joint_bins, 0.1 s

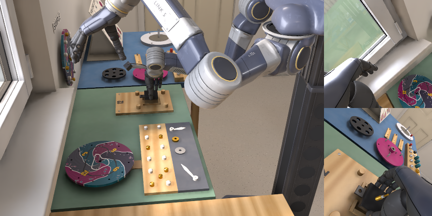R joints -9 24 -11 87 -37 -114 87, 472 -214 41, 1 -3 -100, 14 -99 3, 51, tips 15 12 124, 21 77 125, 4 77 125, -13 77 122, -27 73 109. L joints 44 97 -55 84 70 -97 35, 562 231 395, 0 0 -100, -100 0 0, 96, tips 15 12 123, 21 -106 124, 4 -106 125, -13 -107 122, -28 -104 102. Torso joints 595. Base. Camera 358 1080 760, 4 -85 -52, -100 -5 -1

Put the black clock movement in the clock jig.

128 128 128 128 128 128 129 95 128 128 128 128 128 128 128 128 128 128 128 128 128 128 128 128 128 128 128 128 128 128 255 128 128 128 128 128 128 128 128 128 128 128 128 128 128 128 128 128 128 128
